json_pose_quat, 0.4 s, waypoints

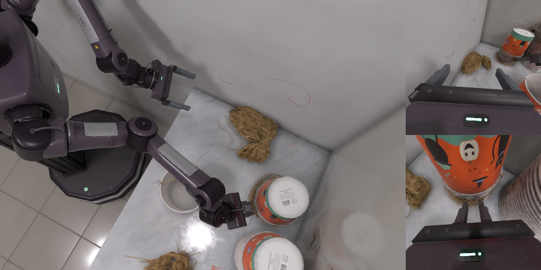R 623 -569 90, 64 -6 -77, -9 -100 0, 25. L 540 -147 244, 82 -41 -41, -43 -90 3, 110. Camera 439 -617 1262, 9 29 -95, 95 -30 0
{"right": {"position": [0.623, -0.569, 0.090], "rotation": [0.017, 0.939, -0.042, 0.340], "gripper": 0.025}, "left": {"position": [0.540, -0.147, 0.244], "rotation": [0.133, 0.820, -0.178, 0.528], "gripper": 0.110}}

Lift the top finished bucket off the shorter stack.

{"right": {"position": [0.625, -0.570, 0.090], "rotation": [0.015, 0.939, -0.039, 0.340]}, "left": {"position": [0.539, -0.147, 0.243]}}
